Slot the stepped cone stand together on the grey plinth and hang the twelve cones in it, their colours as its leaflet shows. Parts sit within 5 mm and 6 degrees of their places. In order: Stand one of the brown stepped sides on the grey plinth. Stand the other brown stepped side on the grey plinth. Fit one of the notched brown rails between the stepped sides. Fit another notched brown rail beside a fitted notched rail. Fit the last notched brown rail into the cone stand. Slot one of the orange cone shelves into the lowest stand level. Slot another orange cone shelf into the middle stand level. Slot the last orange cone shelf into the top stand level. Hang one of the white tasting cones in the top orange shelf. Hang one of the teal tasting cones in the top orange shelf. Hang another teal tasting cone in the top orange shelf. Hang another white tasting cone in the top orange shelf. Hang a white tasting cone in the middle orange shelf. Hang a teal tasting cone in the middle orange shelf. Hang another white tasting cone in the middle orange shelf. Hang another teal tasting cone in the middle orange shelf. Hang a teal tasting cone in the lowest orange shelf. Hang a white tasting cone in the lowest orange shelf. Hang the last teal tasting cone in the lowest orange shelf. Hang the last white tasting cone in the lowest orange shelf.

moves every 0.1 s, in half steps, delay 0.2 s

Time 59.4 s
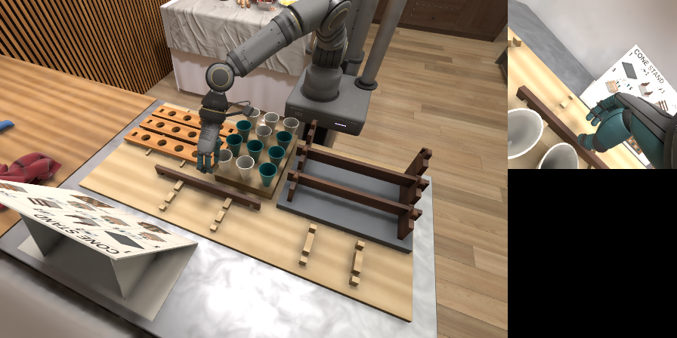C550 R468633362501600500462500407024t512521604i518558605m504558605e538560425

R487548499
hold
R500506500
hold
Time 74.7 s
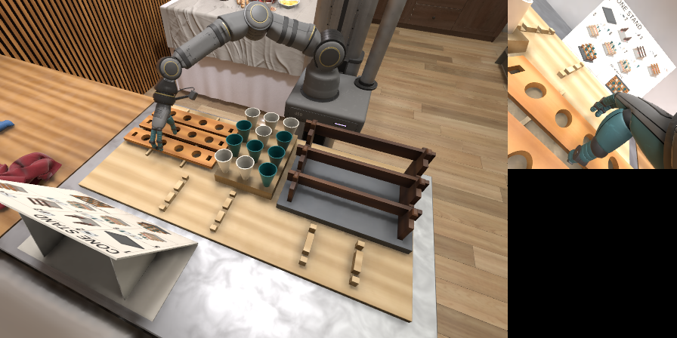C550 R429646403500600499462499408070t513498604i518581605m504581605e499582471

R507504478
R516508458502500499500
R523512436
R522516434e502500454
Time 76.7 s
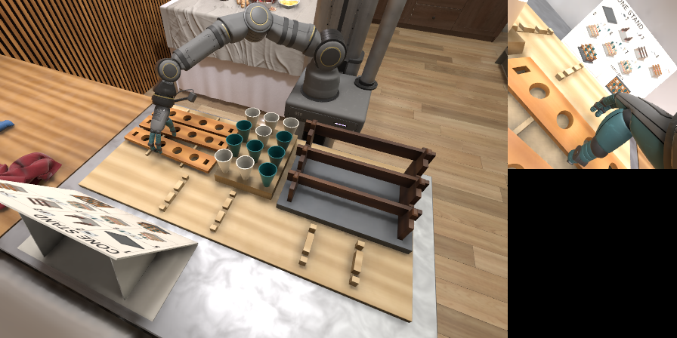C550 R429646401500600500462500408070t513498604i518581605m504581605e499582469

hold
R500516500500504500500
R498532501500508500500
R499542503500510500500
R500538500500510500500
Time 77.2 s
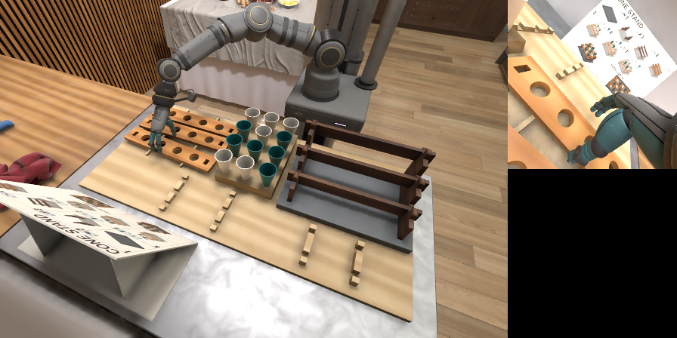C550 R429648401500600500460500408070t513498604i518581605m504581605e499583469

R502526499
hold
R500502500
hold
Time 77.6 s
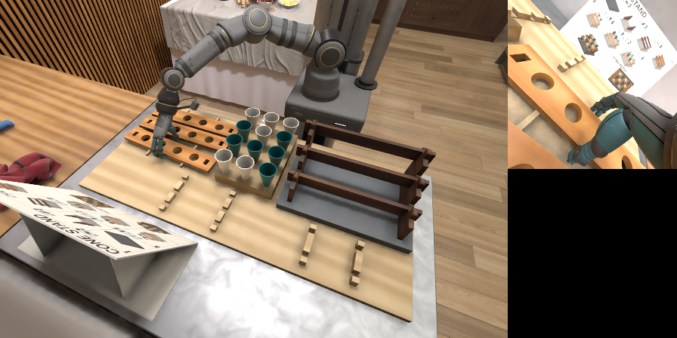C550 R429653401500600500456500410070t513498604i518581605m504581605e499584469

hold
Rt500505500i500496500m500495500
hold
Rt500505500i500496500m500495500
Rt500505500i500496500m500495500
Rt500505500i500496500m500495500
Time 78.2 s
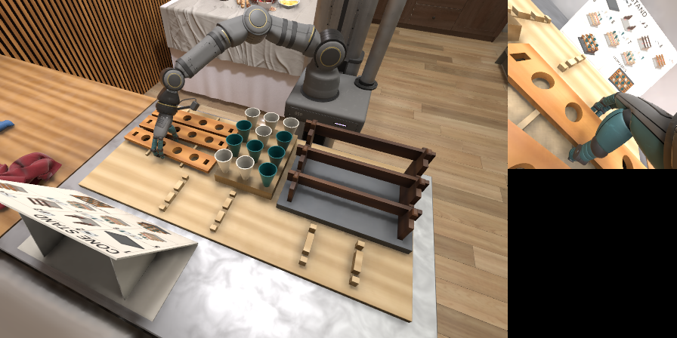C550 R428653401500600500456500410062t513502604i518577605m504576605e499584469

Rt499500500i500496500m500495500
Ri500496500m500501500
Rt500505500i500498500m500499500
Rt501515500i500494500m500497500
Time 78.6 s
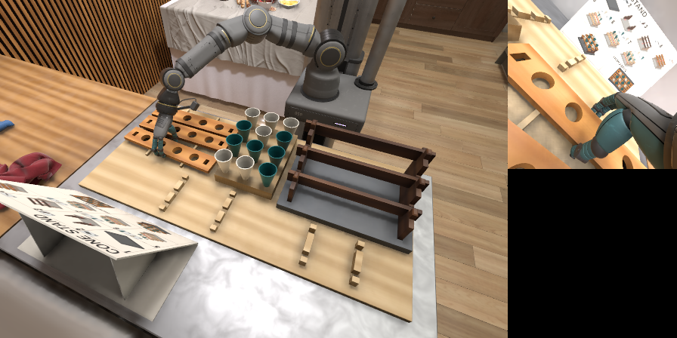C550 R428653401500600500456500410058t513502604i518573605m504573605e499584469

Rt501524498i500489499m500493499
R500486500t501524497i499487499m500492499
R500462500t501524497i499485499m500490499
R501430497
R501402497
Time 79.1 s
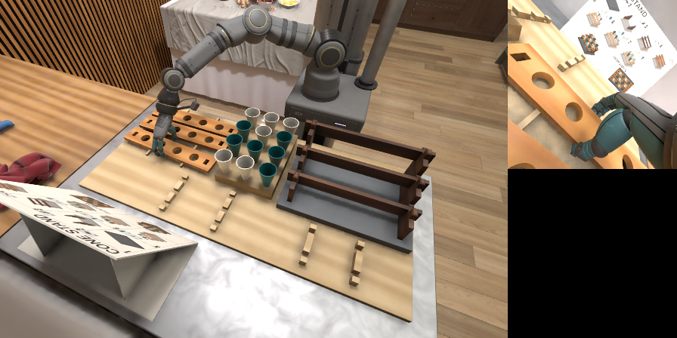C550 R428652401500600500456500410054t513506604i518573605m503573605e499583469

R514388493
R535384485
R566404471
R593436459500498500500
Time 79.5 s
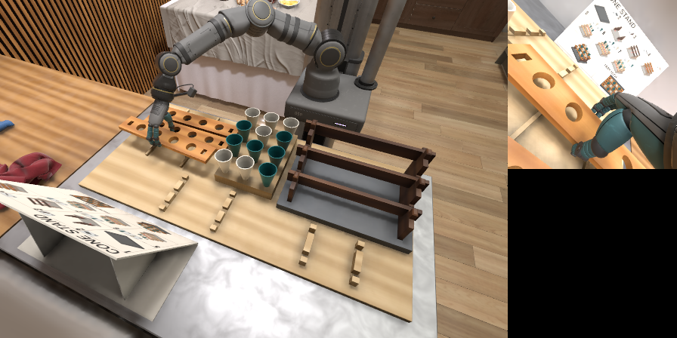C550 R430636401500600500456500410054t513506605i517573605m503573605e502574470

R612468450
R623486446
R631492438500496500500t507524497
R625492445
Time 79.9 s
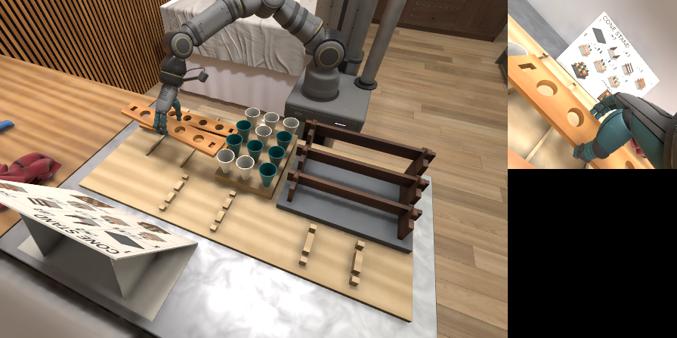C550 R445625394500600500457500410054t511506604i517573605m503573606e511561471

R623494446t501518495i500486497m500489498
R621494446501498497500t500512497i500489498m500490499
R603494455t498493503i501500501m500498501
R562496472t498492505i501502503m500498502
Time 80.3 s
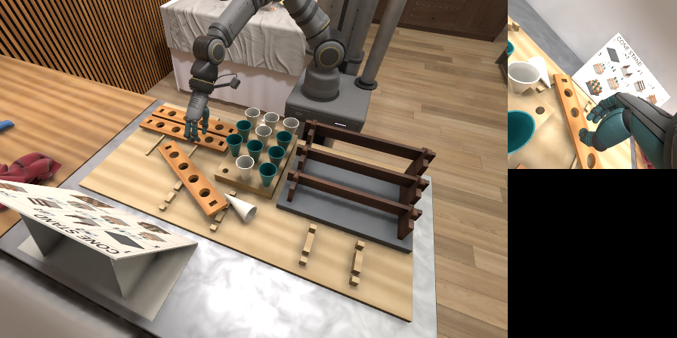C550 R467624384499600500458500409012t515532601i517554603m503560604e521551468

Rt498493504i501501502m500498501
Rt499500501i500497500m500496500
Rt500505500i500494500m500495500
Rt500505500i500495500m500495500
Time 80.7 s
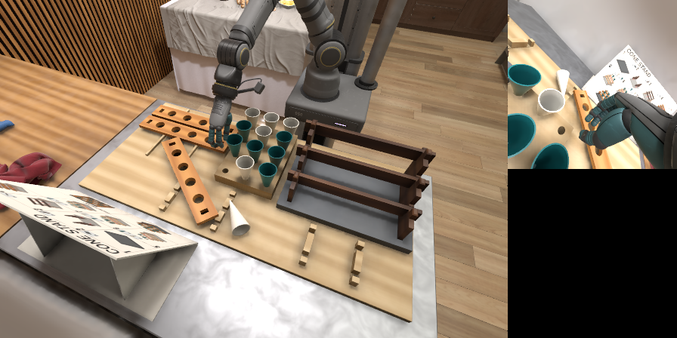C550 R478624379500600501458501409016t513526605i518554606m504556605e524549466

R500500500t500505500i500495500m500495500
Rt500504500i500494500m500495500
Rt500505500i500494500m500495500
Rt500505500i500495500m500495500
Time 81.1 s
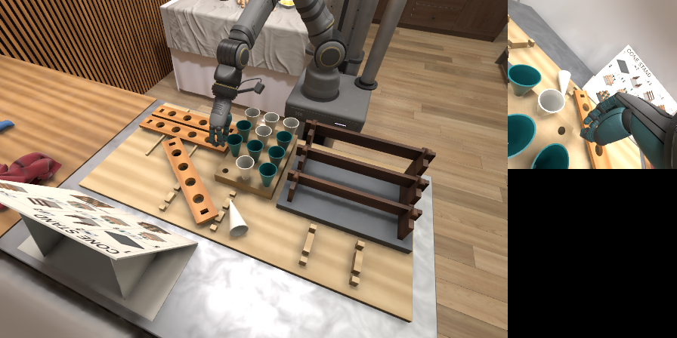C550 R478624379500600501458501409004t513532605i518548605m504550605e524549466

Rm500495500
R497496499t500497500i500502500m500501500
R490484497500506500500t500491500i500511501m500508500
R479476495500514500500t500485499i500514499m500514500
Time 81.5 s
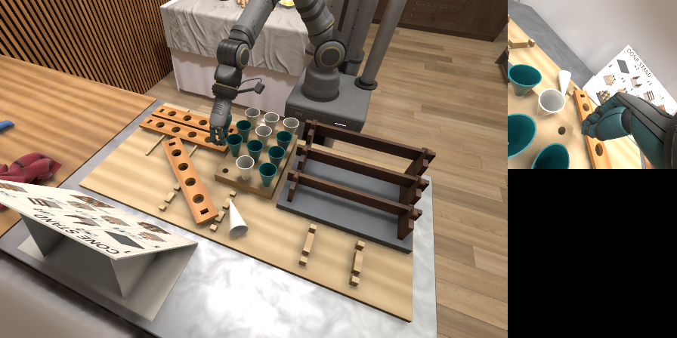C550 R478624379500600501458501409000t513535605i518544606m504544605e524549466

R460494489500526500500t500482499i500519499m500517500
R443522485500536500500t500481500i500519498m500517500e484516463
R432548483500542500500t500481500i500520499m500518500e471528455
R429556482501544502500t500481500i500519500m500518500e465536453
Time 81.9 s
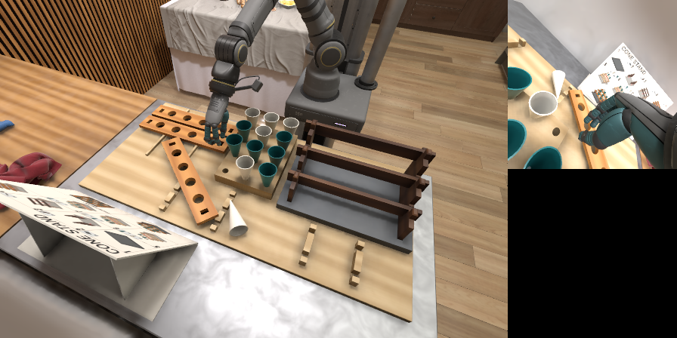C550 R473622378501600500449501414027t513520604i518558606m503560605e524549463

R427560482501546502500e464542449
R428560480501546502500e464548449
R429560482500546500500e462556450
R432558483499542503500e462560456
